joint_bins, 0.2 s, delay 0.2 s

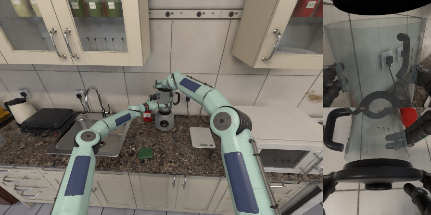R joints -15 57 16 48 -69 34 -61, 957 23 1284, 85 21 -48, -21 98 7, 132, tips 0 -81 177, 15 83 177, -15 65 181. L joints 19 75 51 54 36 18 -29, 976 37 1151, 74 -66 -9, -67 -74 0, 123, tips 0 75 178, 15 -72 178, -15 -70 179. Torso joints 588. Camera 59 5 1693, 83 5 -56, 6 -100 0

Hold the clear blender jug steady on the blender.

128 131 129 123 129 130 124 196 128 128 128 128 128 128 128 128 128 128 128 128 128 128 128 128 180 128 128 128 128 128 128 128 128 128 128
